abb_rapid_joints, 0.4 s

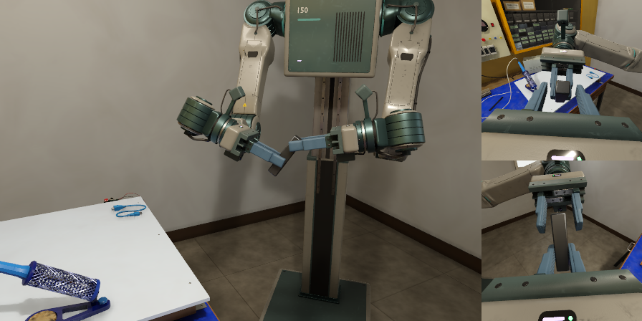R joints 33 -1 77 66 -97 -80, 662 -40 286, 1 91 -41, 99 5 15, 22. L joints 30 -5 81 74 -89 -77, 656 -6 320, 8 -98 -18, -99 -5 -15, 50. Torso joints 929. Camera 1426 122 524, -91 -30 -29, -31 95 -1
T_ROB_R: MoveAbsJ [33.3,-1.1,77.5,66.1,-97.5,-79.9], vmax, fine, tool0;
T_ROB_R: g_MoveTo 22.0;
T_ROB_L: MoveAbsJ [30.1,-5.0,80.7,73.5,-88.9,-77.4], vmax, fine, tool0;
T_ROB_L: g_MoveTo 49.7;
Set_torso [928.6];

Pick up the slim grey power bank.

T_ROB_R: MoveAbsJ [33.5,-1.4,78.0,66.3,-97.7,-79.4], vmax, fine, tool0;
T_ROB_R: g_MoveTo 0.0;
